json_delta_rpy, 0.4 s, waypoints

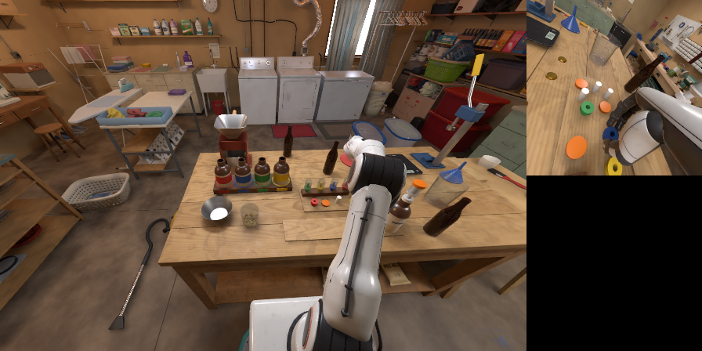R 616 -420 70, 0 0 -100, -51 -86 0, 27, tips 22 42 176, 34 88 178, 8 91 177, -14 57 86, -30 57 78. Base. Camera 27 150 748, 75 -4 -66, -5 -100 0

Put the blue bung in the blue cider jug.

{"arm": {"position": {"x": 12.1, "y": 39.4, "z": 80.0}, "rotation": {"roll": 0.0, "pitch": -0.1, "yaw": 9.1}, "grip": 0.09, "thumb": {"thumb_x": 3.0, "thumb_y": 35.7, "thumb_z": -14.0}, "index": {"index_x": -2.7, "index_y": -17.2, "index_z": -6.1}, "middle": {"middle_x": 0.1, "middle_y": -18.0, "middle_z": -8.0}, "ring": {"ring_x": -1.0, "ring_y": 1.5, "ring_z": -5.3}, "little": {"little_x": -0.5, "little_y": 1.9, "little_z": -5.2}}}
